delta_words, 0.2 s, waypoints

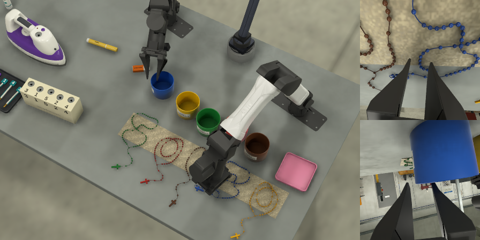R -133 1700 1154, -17 52 -84, 98 2 -19, 31. L 76 1751 786, -16 97 -15, 72 1 -69, 27. Camera 2630, -2 87 50, 100 2 0

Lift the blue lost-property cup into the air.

R left 2 down 14 near 6 tipaway 0 L down 4 tipaway 0
